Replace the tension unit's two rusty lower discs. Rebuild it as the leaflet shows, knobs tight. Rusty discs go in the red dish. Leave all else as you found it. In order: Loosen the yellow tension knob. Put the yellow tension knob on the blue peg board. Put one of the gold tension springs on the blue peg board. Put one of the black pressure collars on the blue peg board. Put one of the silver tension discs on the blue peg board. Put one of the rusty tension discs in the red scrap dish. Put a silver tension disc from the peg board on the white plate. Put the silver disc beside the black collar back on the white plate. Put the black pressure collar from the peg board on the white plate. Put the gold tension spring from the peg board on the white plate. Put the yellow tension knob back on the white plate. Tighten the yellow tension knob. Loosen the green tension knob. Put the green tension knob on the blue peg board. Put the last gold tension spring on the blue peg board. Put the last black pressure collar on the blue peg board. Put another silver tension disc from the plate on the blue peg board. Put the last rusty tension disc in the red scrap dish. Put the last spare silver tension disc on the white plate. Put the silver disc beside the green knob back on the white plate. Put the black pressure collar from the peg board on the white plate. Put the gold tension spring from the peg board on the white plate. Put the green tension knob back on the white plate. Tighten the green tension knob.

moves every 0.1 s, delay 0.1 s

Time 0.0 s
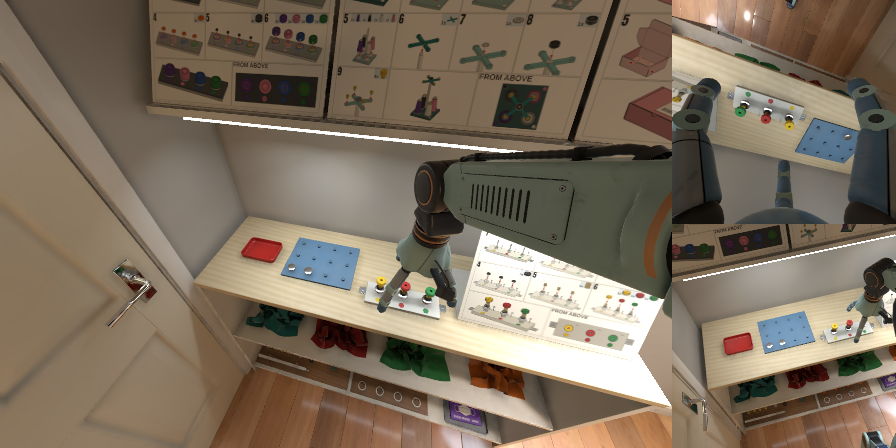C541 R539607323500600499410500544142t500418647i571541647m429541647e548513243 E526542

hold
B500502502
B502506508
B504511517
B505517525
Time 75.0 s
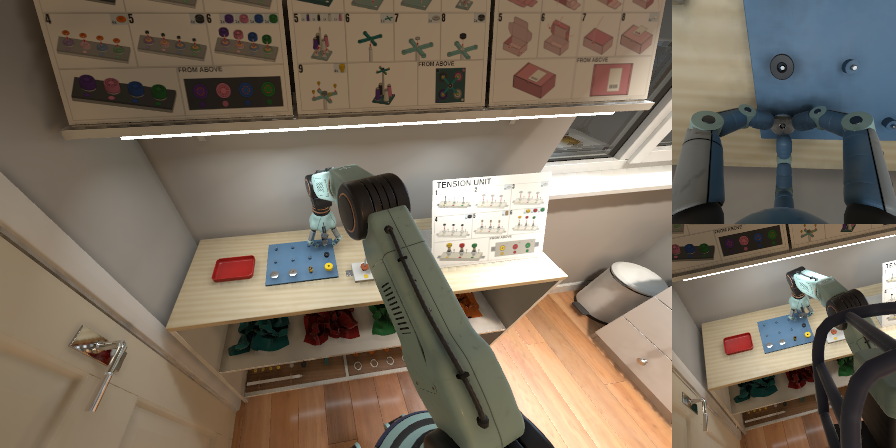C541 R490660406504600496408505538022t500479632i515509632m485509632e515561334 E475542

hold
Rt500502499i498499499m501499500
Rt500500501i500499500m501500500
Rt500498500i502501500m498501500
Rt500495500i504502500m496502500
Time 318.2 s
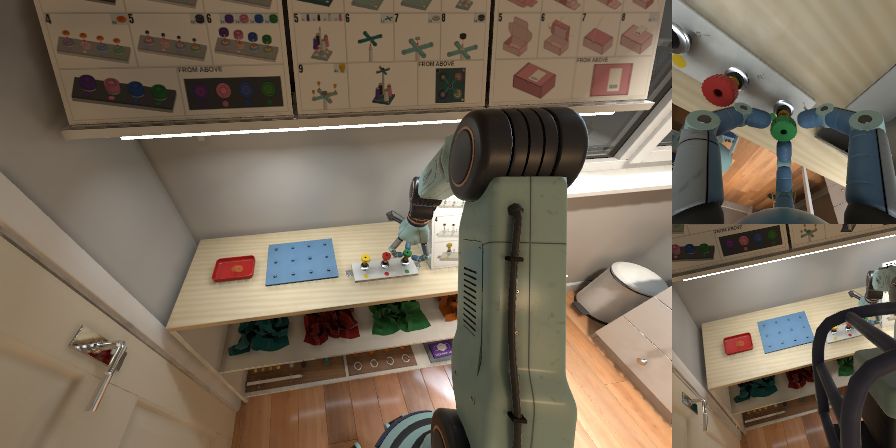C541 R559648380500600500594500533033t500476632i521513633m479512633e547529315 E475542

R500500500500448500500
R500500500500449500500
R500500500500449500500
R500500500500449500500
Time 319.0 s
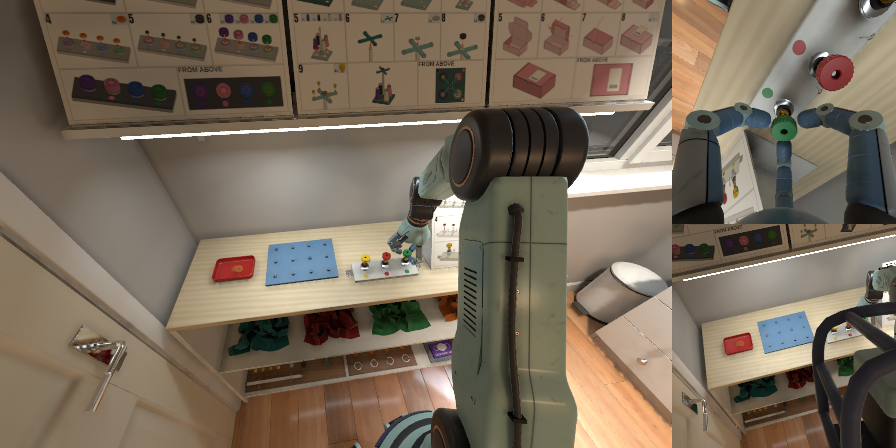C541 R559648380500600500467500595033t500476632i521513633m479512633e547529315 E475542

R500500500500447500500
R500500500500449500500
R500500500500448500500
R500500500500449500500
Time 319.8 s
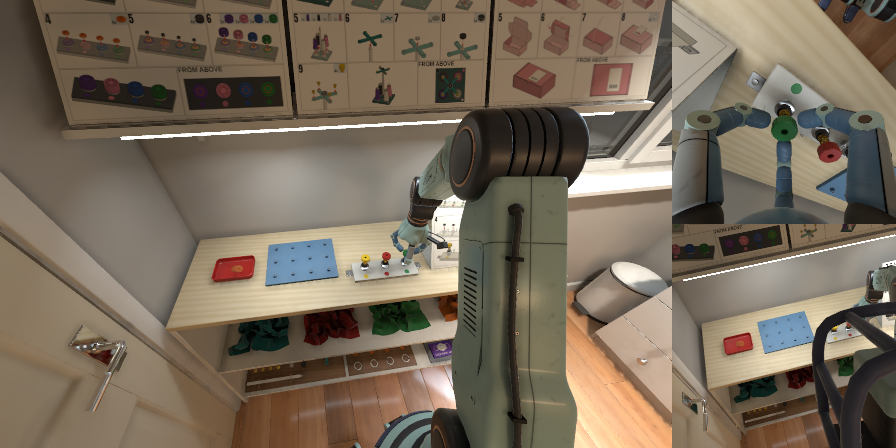C541 R559648380500600500405500468033t500476632i521513633m479512633e547529315 E475542

R500500500500448500500
R500500500500451500500
R500500500500470500500
R500500500500490500500
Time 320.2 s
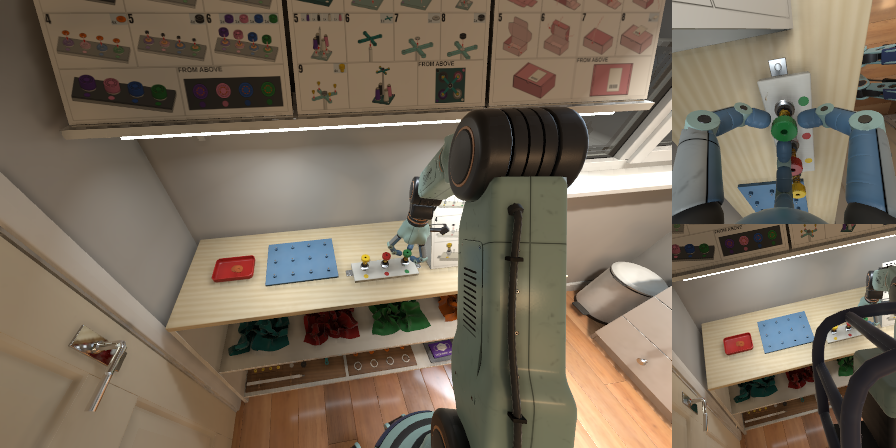C541 R559648380500600499459499409033t500476632i521513633m479512633e547529315 E475542

hold
hold
Rt500505501i496497500m504497500
hold
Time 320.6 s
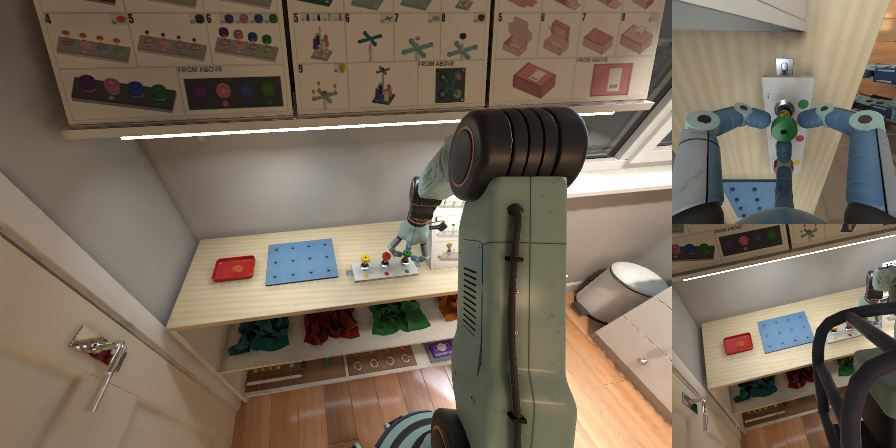C541 R559648380500600499462499407033t500476632i521512633m479512633e547529315 E475542

Rt500505500i496497500m504497500
Rt500504500i495497500m505498500
Rt500500499i498499499m502499499
Rt500502497i495497496m505497496
Rt500505495i491495493m509495493
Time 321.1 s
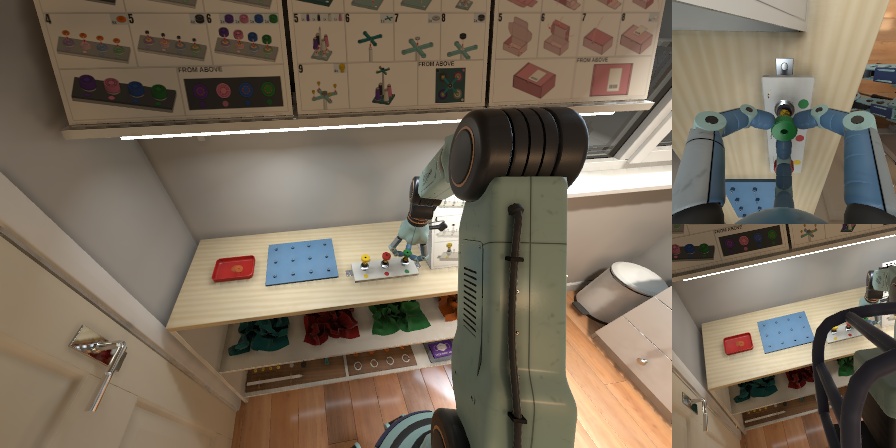C541 R559648380500600499462499408024t500480633i517510633m483509633e547529315 E475542

Rt500506496
R500499500500503500500
R500499500500522500500m508496495
R500499500500541500500
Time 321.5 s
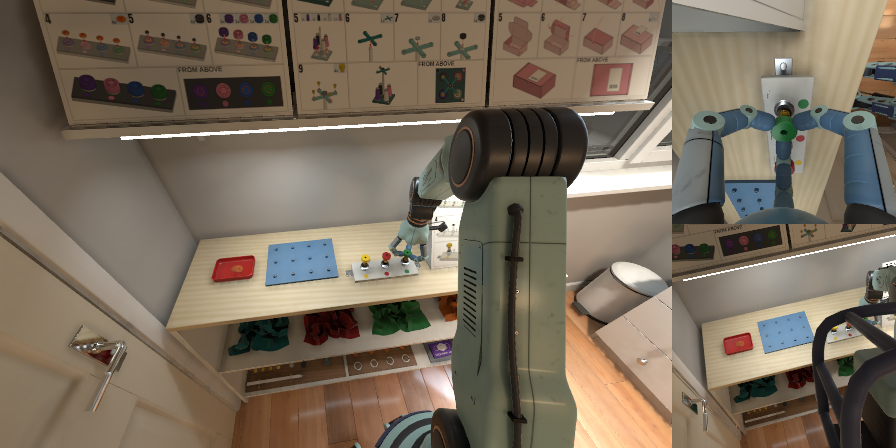C541 R559648380500600499457499410022t500481632i517509632m484509632e547529315 E475542

R500499500500550500500
R500499500500552500500
R500499500500552500500
R500499500500552500500
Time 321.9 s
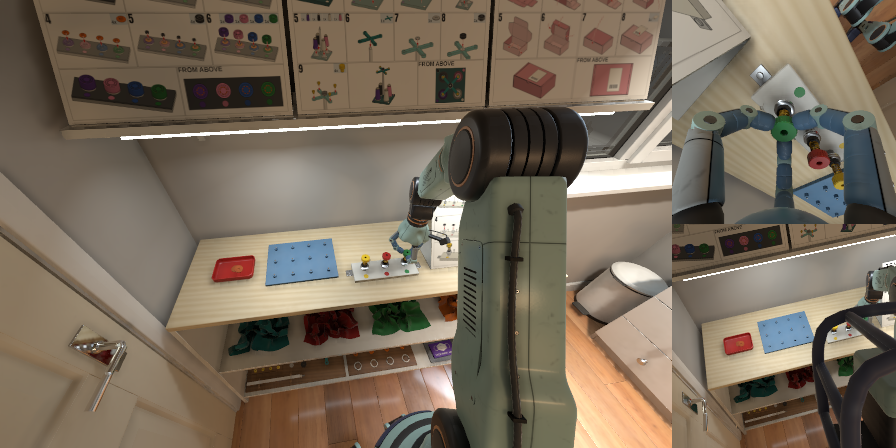C541 R559648380500600500404500473022t500481632i517509632m484510632e547529315 E475542

R500499500500552500500
R500499500500552500500
R500499500500551500500
R500499500500552500500
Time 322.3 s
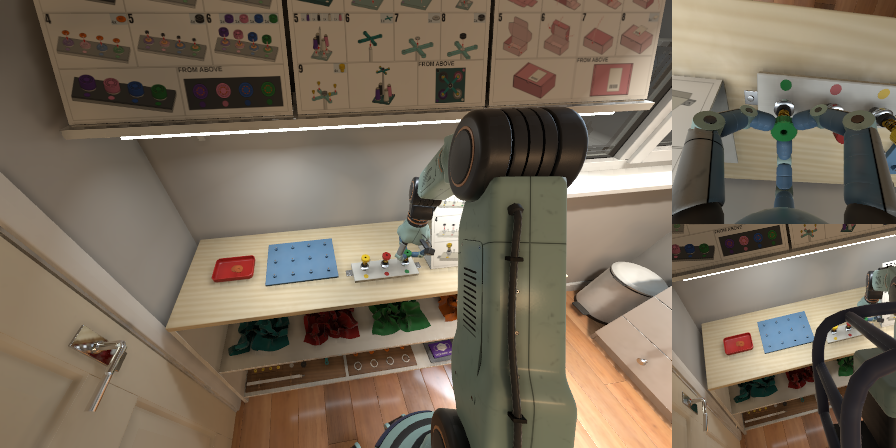C541 R559648380500600500408500540022t500481632i517509632m484510632e547529315 E475542

R500499500500551500500t500505498m507494496
R500499500500552500500
R500500500500553500500
R500500500500552500500
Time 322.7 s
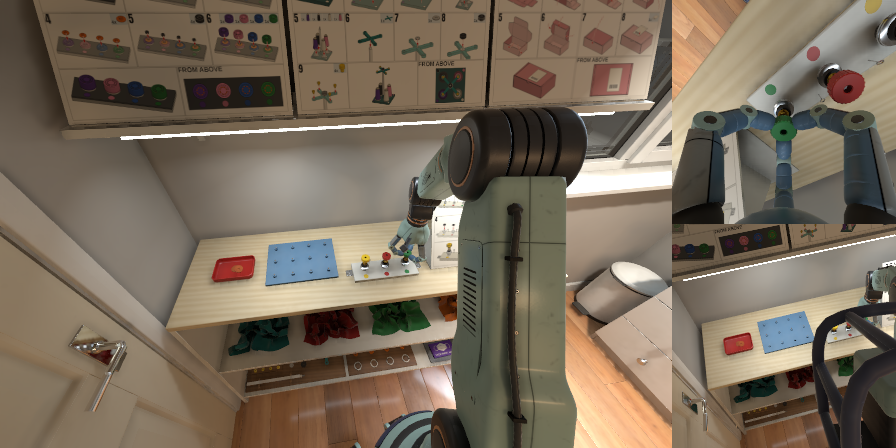C541 R559648380501600499472501596022t500481632i517509632m484509632e547529315 E475542

R500499500501552500500
R500500500501552500500
R500500500500552501500
R500500500500552501500
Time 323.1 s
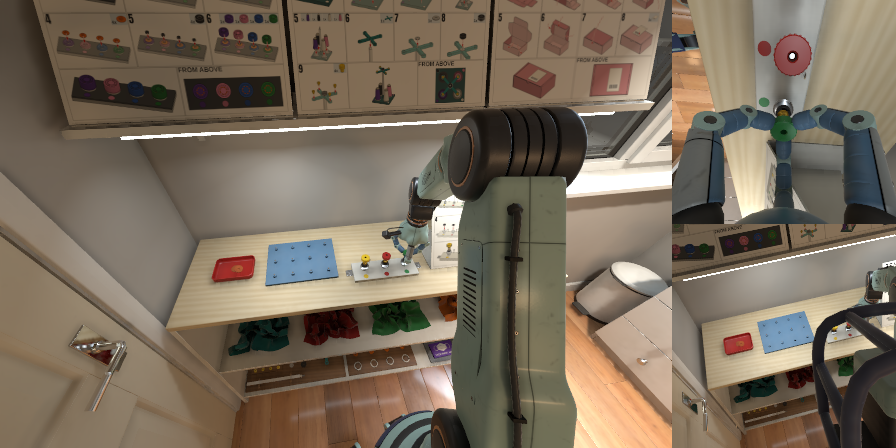C541 R559648380501600500539500592022t500481632i517509632m484509632e547529315 E475542

R500500500500552500500
R499499500500553500500
R500500500500552500500
R500500500500552500500
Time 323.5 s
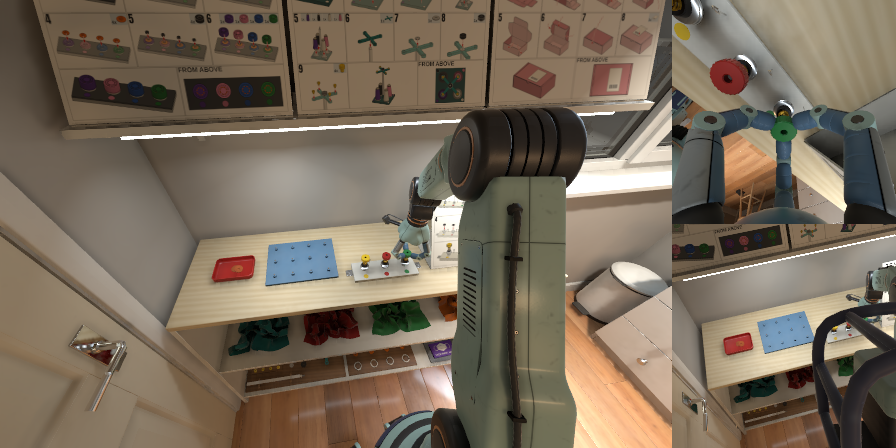C541 R559648380500600499593500537022t500481632i517509632m484509632e547529315 E475542

R500500500500552500500
R500500500500551500500i491497495m507494494
R500500500501552500500
R500500501501551500500
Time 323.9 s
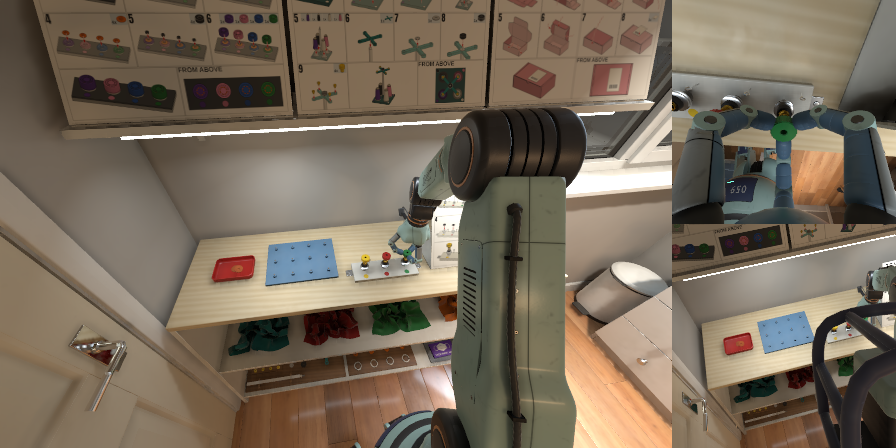C541 R559648380500600499592500461022t500481632i517509632m484509632e547529316 E475542

R500500500500552500500
R500500500499553500500
R500500500500553500500
R500499500500547500500
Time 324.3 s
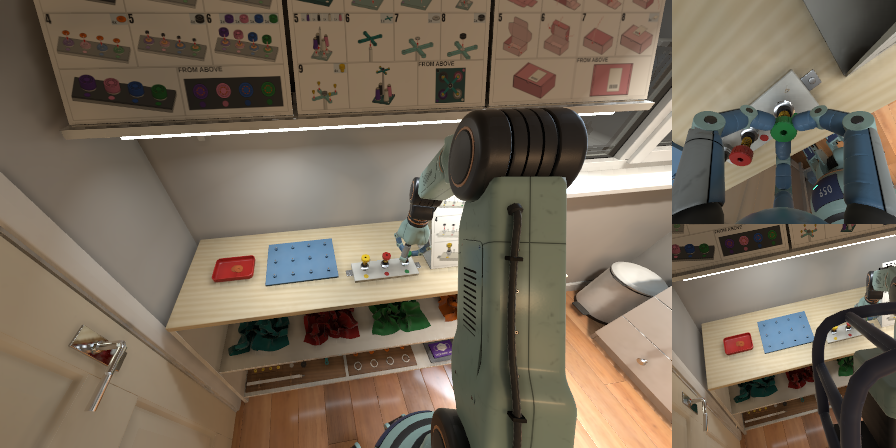C541 R559648380500600500528500404022t500481632i516509632m483509632e547529315 E475542

R500499500500530500500
hold
hold
hold
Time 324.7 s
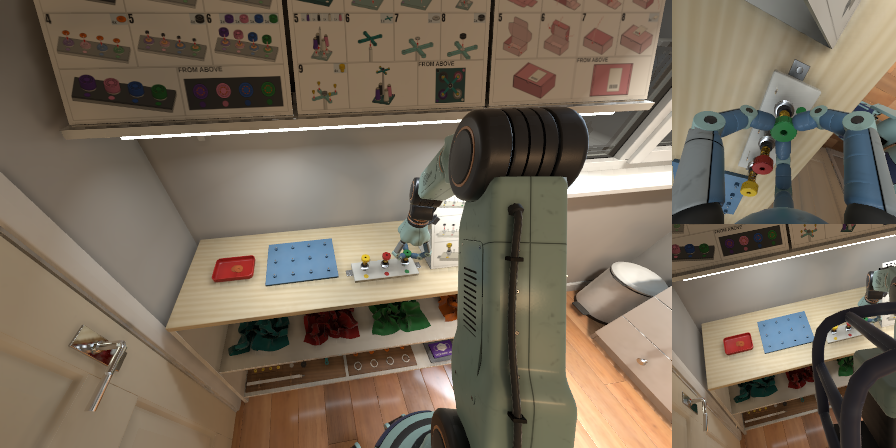C541 R559648380500600500502500400022t500481632i516509632m483509632e547529315 E475542

Rt500502499i496498498m504497498
Rt500501500i499500500m501500500
Rt500498500i502501500m498501500
Rt500496500i503502500m497502500
Ri503502499m497501499
Rt500497500
Ri502501500m499501500
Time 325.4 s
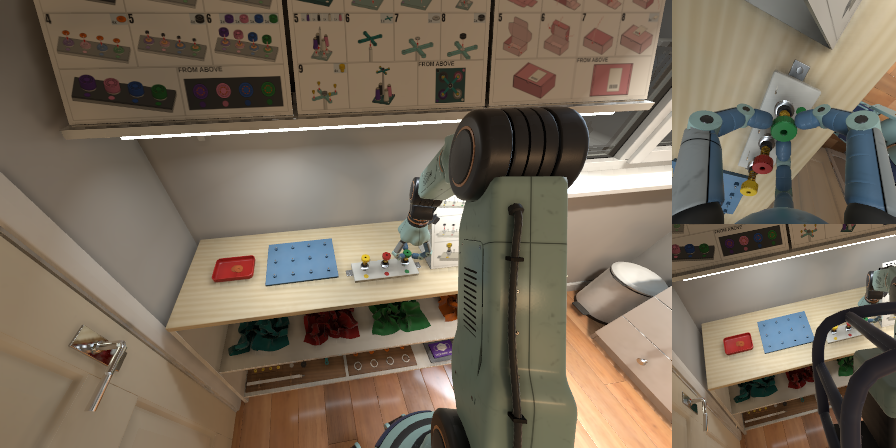C541 R559648380500600500502500400030t500477632i520512632m480511632e547529315 E475542

hold
R500500500500489500500m499501501
R500500500500468500500
R500500500500453500500
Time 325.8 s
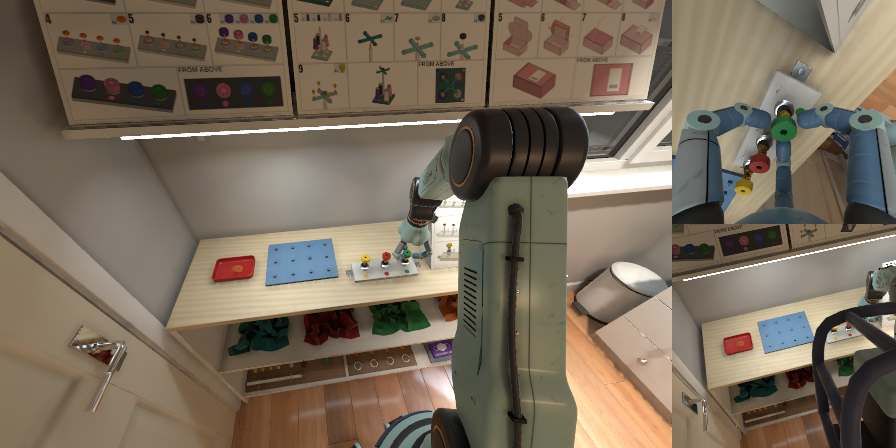C541 R559648380500600500524500403032t500476632i521512632m479512633e547529315 E475542

R500500500500448500500m500501500
R500499500500448500500
R500499501500448500500
R500500501500449500500
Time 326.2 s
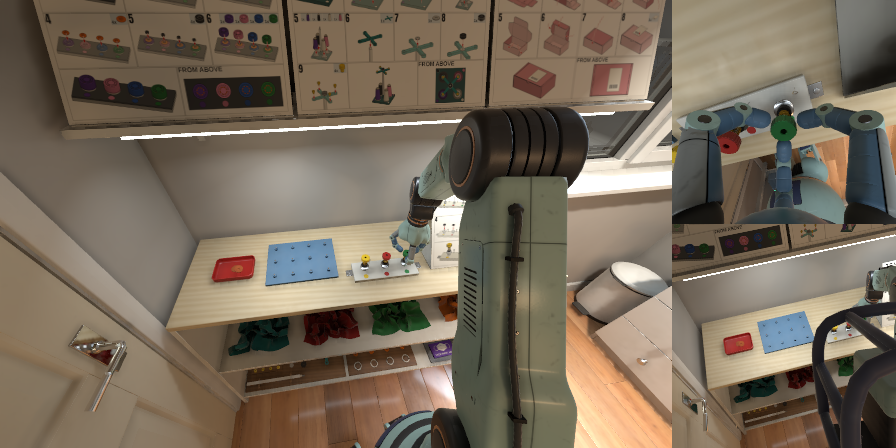C541 R559648380500600500580500440033t500476633i521512632m479512633e547529315 E475542

R500500500500449500500
R500500500500448500500
R500500500500448500500
R500500500500448500500
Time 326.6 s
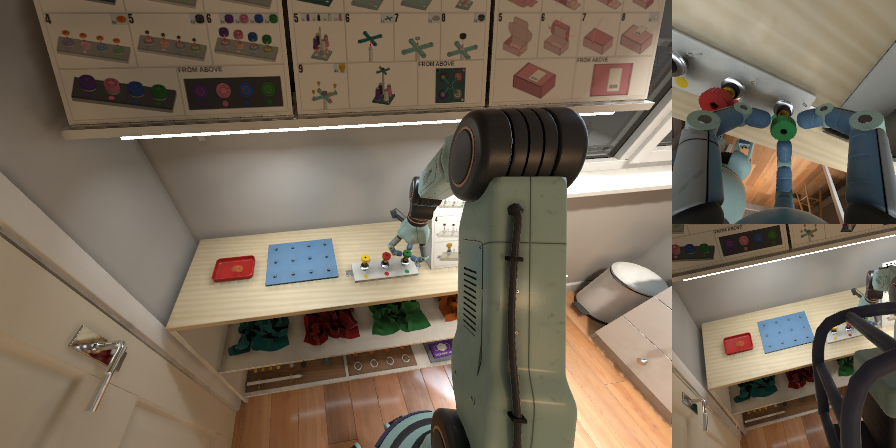C541 R559648380500600499599500514033t500476633i521512632m479512633e547529315 E475542

R500500500500448500500
R500500500500448500500
R500500500500449500500
R500500500500449500500
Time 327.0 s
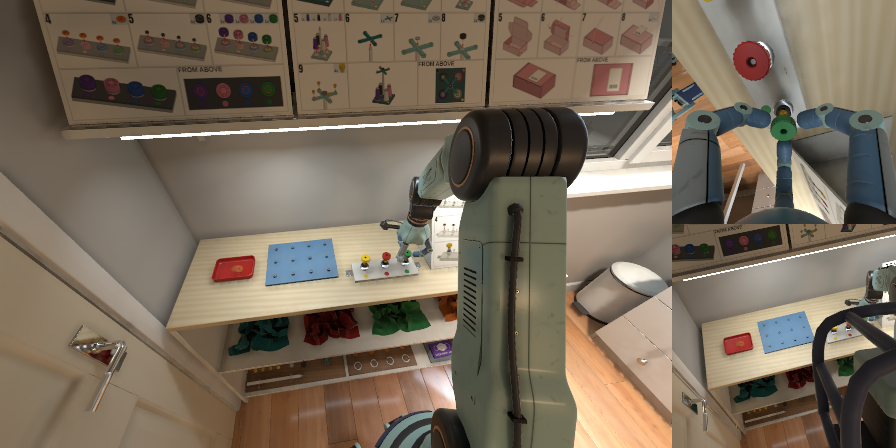C541 R559648380500600500552500585033t500476633i521512632m479512633e547529315 E475542

R500500500500449500500
R500500500500448500500
R500500500500449500500
R500500500500449500500
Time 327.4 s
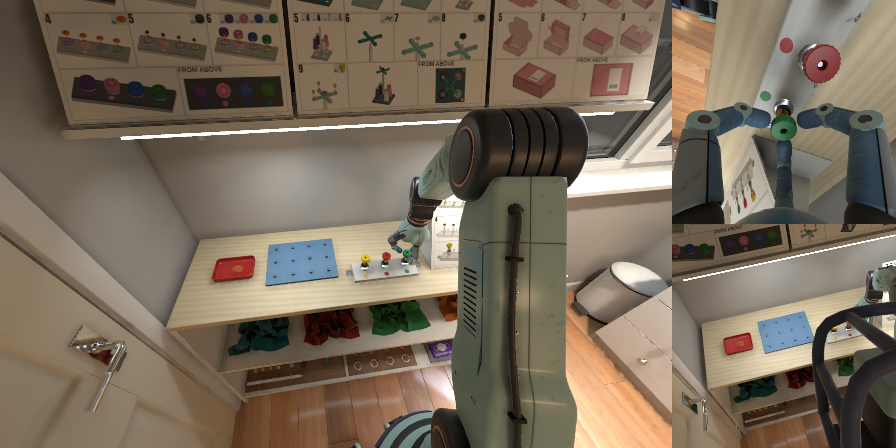C541 R559648380500600500477500597033t500476633i521512632m479512633e547529315 E475542

R500500500500448500500
R500500500500448500500
R500500500500448499500
R500500500500448499500
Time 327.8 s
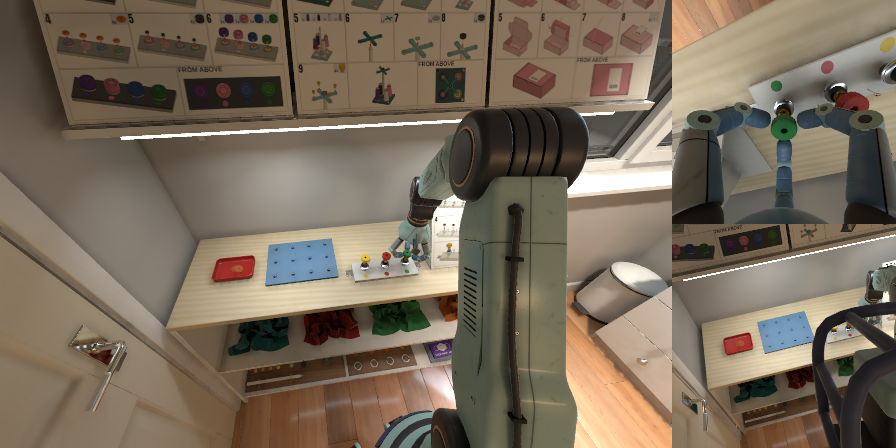C541 R559648380500600500420500561033t500476633i521512632m479512633e547529315 E475542

R499500500500449500500
R500500500500448500500
R500500500500449500500
R500500500500448500500
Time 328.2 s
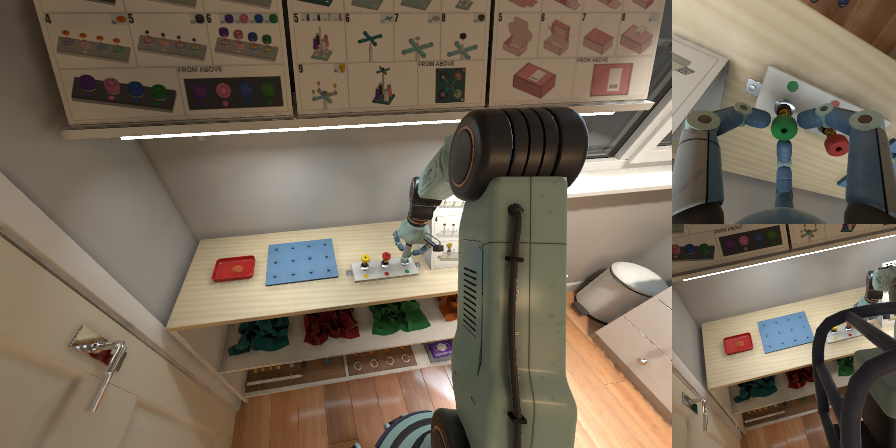C541 R559648380500600500402500478033t500476633i521512632m479512633e547529315 E475542

R500500500500448500500
R500500500500449500500
R500500500500449500500
R500500500500460500500
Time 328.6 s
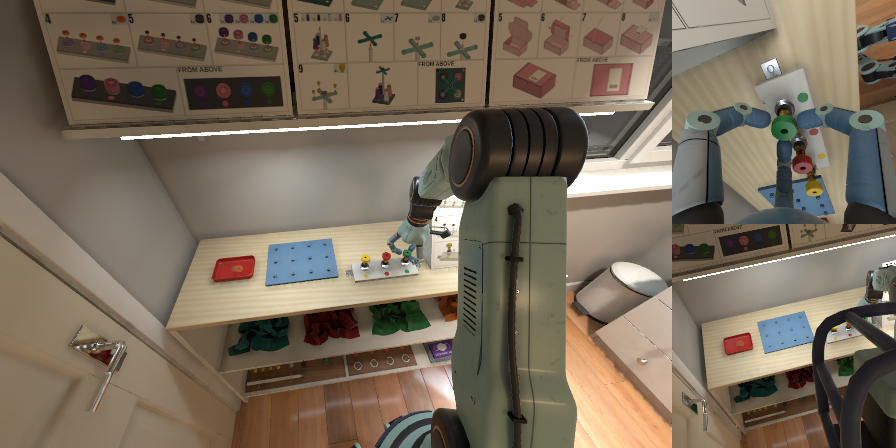C541 R559648380500600499446499416033t500476633i521512632m479512633e547529315 E475542

R500500500500480500500
hold
hold
Rt500505500i496498501m504497500
hold
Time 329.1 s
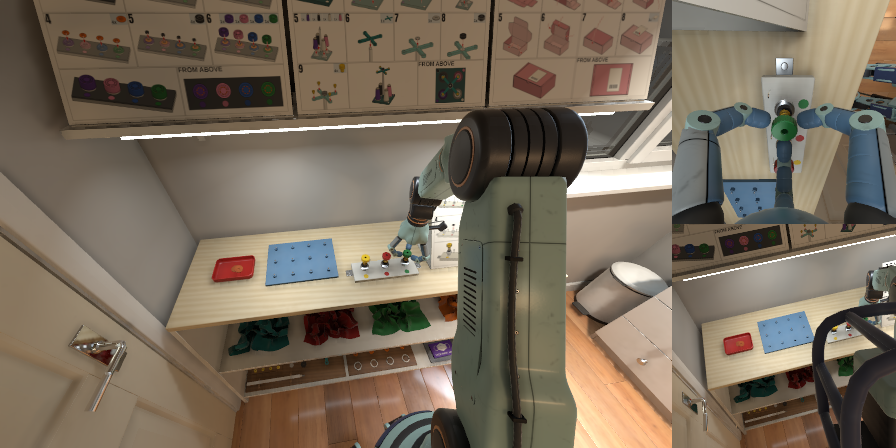C541 R559648380500600499462499408033t500476633i521512632m479512633e547529315 E475542

Rt500505500i496498500m504497500
Rt500503500i495497500m505497500
Rt500499499i498498498m502499498
Rt500502498i494497496m505497496
Rt500505496i491495493m508495493
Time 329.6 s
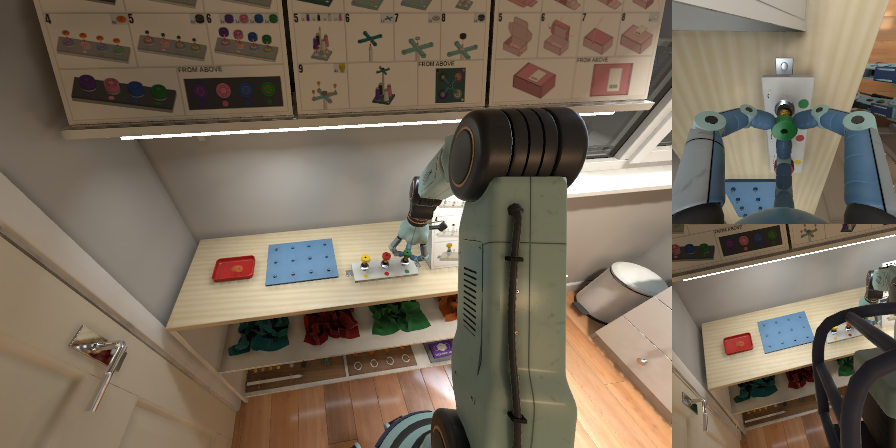C541 R559648380500600499462499408024t500480633i517510633m483510633e547529315 E475542

Rm509495494
R500499500501503500500m508496495
R500499500501522500500
R500499500500541500500
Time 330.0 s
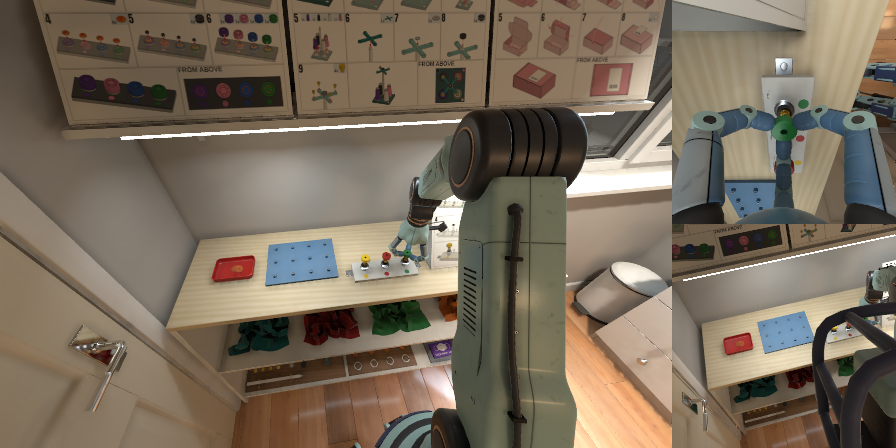C541 R559648380500600500460500408022t500481631i517509632m484509632e547529315 E475542

R500499500499550500500
R500499500500552500500i491496495
R500499500500552500500
R500499500500553500500
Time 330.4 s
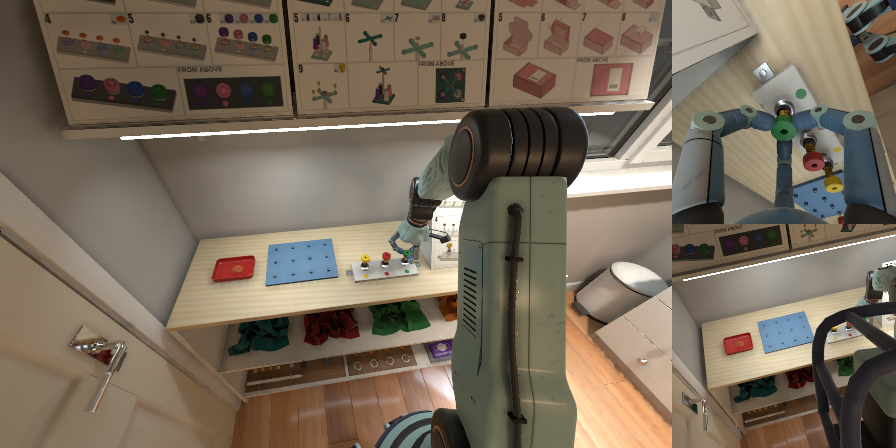C541 R559648380500600500411500454022t500481631i517509632m484510632e547529315 E475542

R500499500500552500500
R500499500500552501500
R500499500500551501500i491497495m507494495
R500499500500552500500
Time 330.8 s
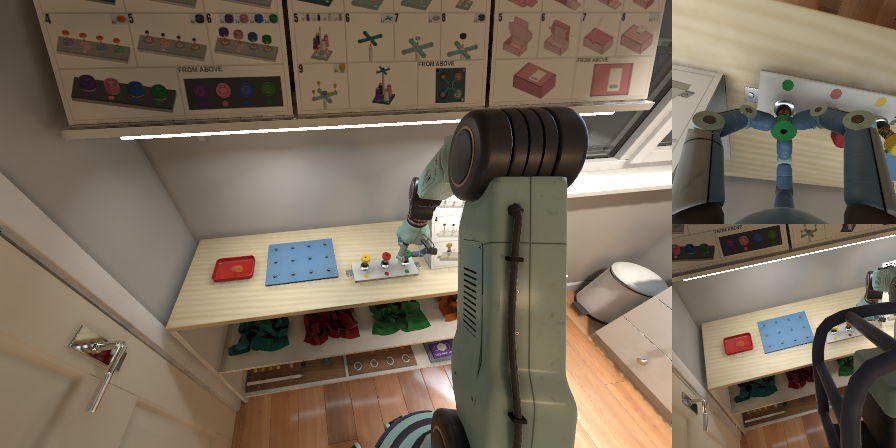C541 R559648380500600500405500530022t500481631i517509632m484510632e547529315 E475542

R500499500500552500500
R500499500500552500500
R500499500500552500500
R500499500500551500500
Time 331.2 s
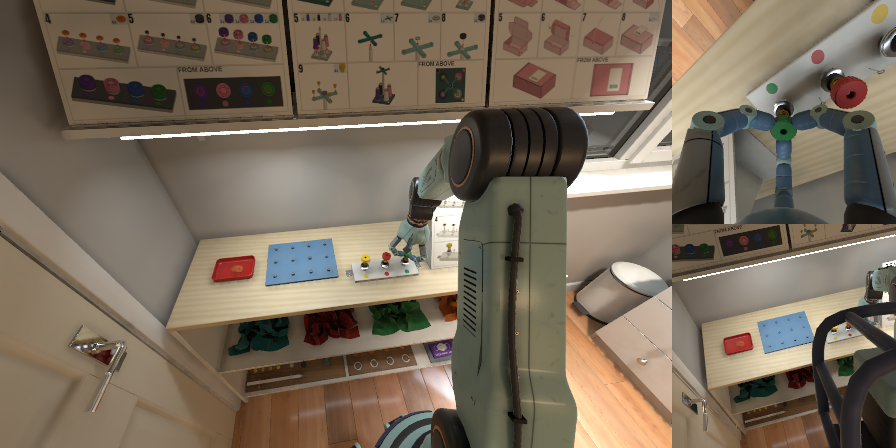C541 R559648380501600500464500593022t500480632i517509632m484509632e547529315 E475542

R500499500500551501500
R500499500500553501500
R500499500500552500500
R500499500500551500500
